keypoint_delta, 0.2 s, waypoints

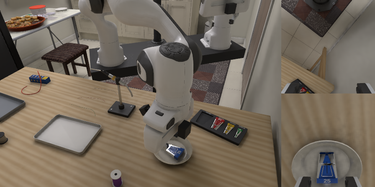R 66 462 419, 0 100 0, 64 0 77, 48. L 326 264 873, 0 100 0, 97 0 23, 80. Camera 514, -3 57 82, 100 5 0

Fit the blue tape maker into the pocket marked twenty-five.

R500510498
